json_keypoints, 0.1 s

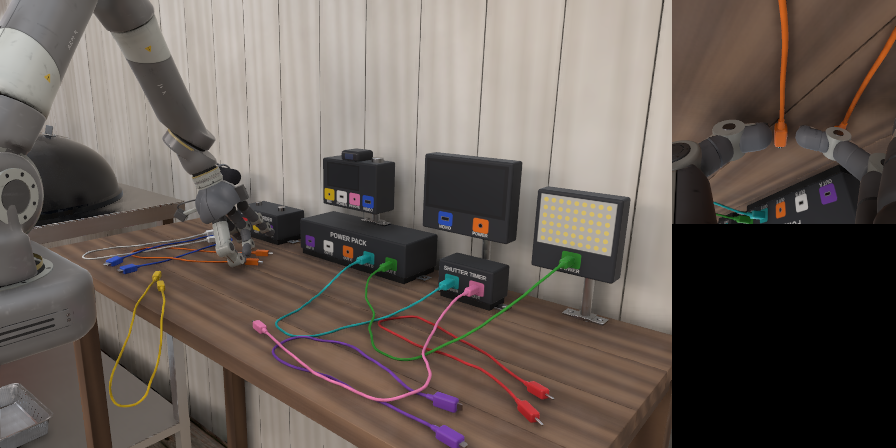R 575 157 13, 27 -25 -93, 81 59 8, 21, tips 0 -23 158, 30 116 165, 0 21 161, -30 121 160. Base. Camera -116 -783 392, 70 67 -25, 69 -72 0
{"arm": {"points": [543.0, 187.3, 125.1, 558.9, 145.3, 11.9, 591.9, 169.3, 15.0], "thumb": [0.0, -23.1, 158.2], "index": [30.3, 115.5, 164.7], "middle": [0.0, 21.1, 160.5], "ring": [-30.3, 120.8, 160.5]}, "base": [0.0, 0.0, 0.000]}

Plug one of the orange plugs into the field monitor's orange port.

{"arm": {"points": [542.9, 187.3, 116.9, 558.8, 145.3, 3.7, 592.1, 169.6, 6.9], "thumb": [0.0, -23.5, 158.3], "index": [30.3, 121.2, 159.6], "middle": [0.0, 21.3, 160.4], "ring": [-30.3, 125.1, 156.2]}}
